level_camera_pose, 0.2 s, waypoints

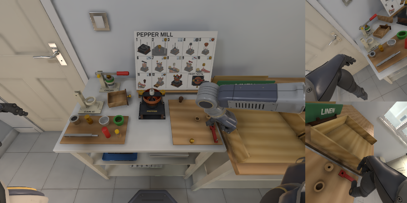R 291 504 294, 0 100 1, 100 0 -7, 22, tips 17 20 107, 17 71 108, 6 44 74, -10 40 66, -21 39 60. L -477 382 218, 0 100 0, 0 0 -100, 96, tips 15 12 123, 21 -106 124, 4 -106 125, -13 -107 122, -28 -104 102. Base. Head 0 49. Camera 579, 0 75 66, 100 0 0
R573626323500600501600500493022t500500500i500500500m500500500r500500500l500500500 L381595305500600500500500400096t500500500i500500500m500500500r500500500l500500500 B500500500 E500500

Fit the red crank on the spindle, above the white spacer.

R573627323500600501600500494018t500502500i500497500m500500501 L381596305500600500500500400096 E501500
